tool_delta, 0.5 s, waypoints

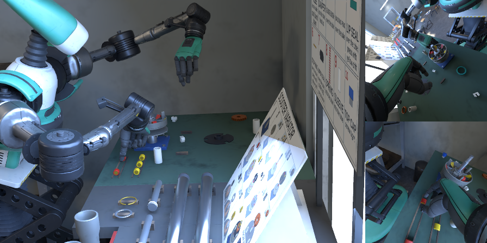R -217 607 1534, -34 94 3, 7 -1 100, 12, tips 15 28 124, 16 65 125, 6 44 74, -10 41 66, -21 39 60. L -23 454 1753, 0 100 0, 41 0 91, 9, tips 15 -30 125, 15 -64 126, 6 -44 74, -10 -41 65, -21 -39 59. Base. Camera 626, -2 32 95, 100 7 0

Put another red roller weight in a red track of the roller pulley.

R499500504500500500494t500504500i500497500m500500500r500500500l500500500 L500500500500500500499t500500500i500500500m500500500l500500500 B500500500
